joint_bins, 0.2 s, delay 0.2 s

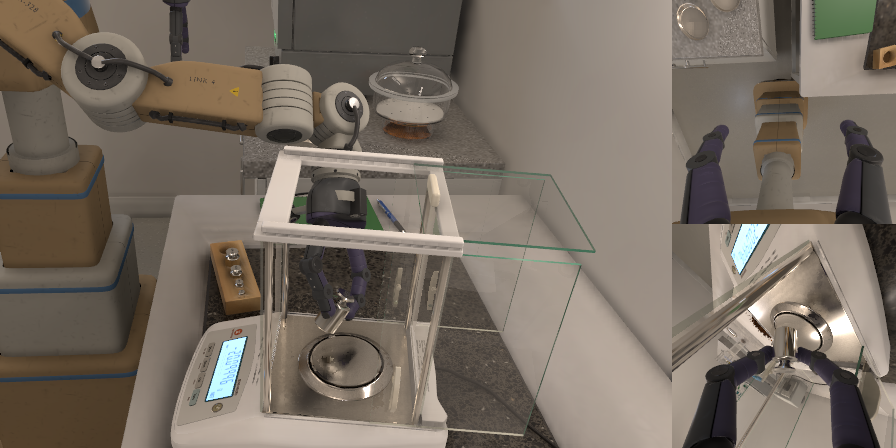R joints 55 33 -32 47 -28 -91 -20, 503 -603 132, -2 -71 -71, 72 48 -51, 21, tips 0 -18 145, 0 19 146. L joints 113 -16 -90 88 -84 22 -74, 282 -37 250, 0 0 -100, 0 -100 0, 126, tips 0 75 146, 0 -74 147. Torso joints 596. Camera 405 -1136 568, 14 85 -52, 99 -12 7

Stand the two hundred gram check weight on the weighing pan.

129 129 120 123 144 135 140 12 128 128 128 128 128 128 128 128 128 128 128 128 128 255 128 128 128 128 128 128 128
